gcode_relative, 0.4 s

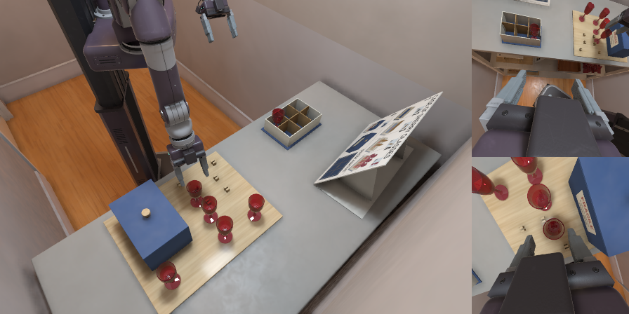R 169 -501 139, 10 -28 -95, -94 -33 0, 68. L 317 8 301, 22 -65 -73, -90 -43 11, 94. Base. Camera 226 -985 845, 9 61 -79, 99 -13 1

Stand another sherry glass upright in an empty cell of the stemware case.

T1 G91 G1 X-3.1 Y-3.0 Z-0.1 A-0.2 B-0.2 C-0.9 S67.7
